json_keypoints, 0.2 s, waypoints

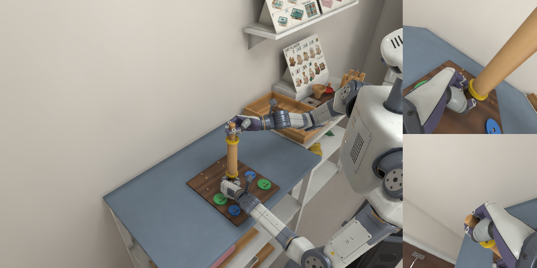R 545 -130 343, 65 74 -18, 75 -66 1, 0, tips 16 45 122, 22 54 124, 6 46 123, -10 44 58, -21 40 52. L 531 -138 68, -7 -92 -38, -100 7 0, 10, tips 14 -29 123, 15 -62 126, 7 -45 63, -10 -42 56, -22 -41 51. Base. Camera 480 733 1009, 16 -77 -61, -99 -16 -5
{"right": {"points": [466.4, -218.2, 364.6, 537.1, -123.3, 342.6, 552.1, -136.6, 342.8], "thumb": [16.5, 44.5, 121.9], "index": [21.8, 53.6, 123.9], "middle": [6.1, 45.9, 122.7], "ring": [-10.0, 44.3, 58.0], "little": [-21.1, 40.3, 52.1]}, "left": {"points": [538.7, -27.5, 113.0, 516.0, -137.3, 67.8, 545.7, -139.4, 67.8], "thumb": [14.3, -28.6, 123.4], "index": [15.4, -61.9, 125.7], "middle": [6.7, -44.8, 63.0], "ring": [-10.0, -42.4, 56.1], "little": [-21.6, -41.5, 51.3]}, "base": [0.0, 0.0, 0.000]}

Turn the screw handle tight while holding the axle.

{"right": {"points": [456.3, -205.0, 363.5, 542.4, -123.3, 342.9, 555.2, -139.3, 342.9], "thumb": [17.6, 72.6, 106.9], "index": [19.8, 38.0, 116.8], "middle": [4.2, 34.7, 115.8], "ring": [-9.9, 43.2, 56.9], "little": [-20.9, 40.8, 51.7]}, "left": {"points": [538.9, -28.0, 112.5, 521.7, -138.2, 67.3, 541.7, -139.5, 67.3], "thumb": [21.0, -63.6, 107.9], "index": [22.4, -27.8, 108.1], "middle": [6.6, -44.9, 63.0], "ring": [-10.1, -42.6, 55.7], "little": [-21.1, -41.5, 51.3]}, "base": [0.0, 0.1, 0.000]}
